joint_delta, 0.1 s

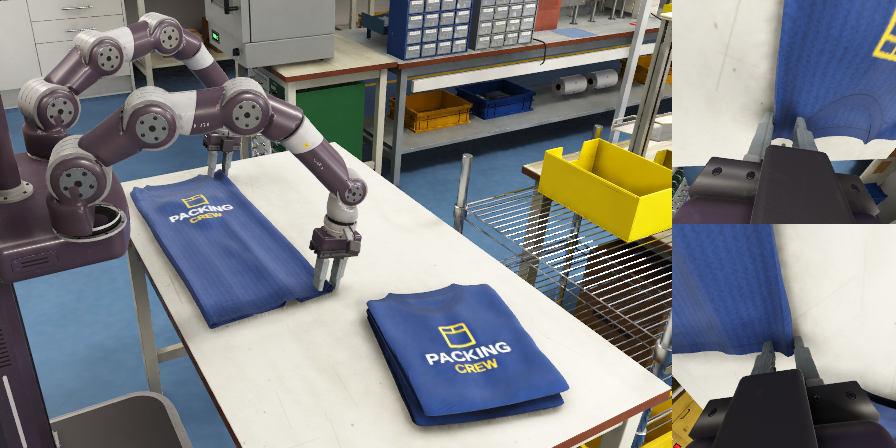R joints 14 56 18 65 -3 52 -102, 500 -305 826, -21 0 -98, 98 1 -21, 30. L joints 16 55 16 73 -5 48 -102, 479 325 824, -20 1 -98, -98 -1 20, 30. Torso joints 707. Base. Camera -55 -1338 1637, 42 76 -49, 88 -48 2

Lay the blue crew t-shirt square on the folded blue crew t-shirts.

L501503498496506504494500
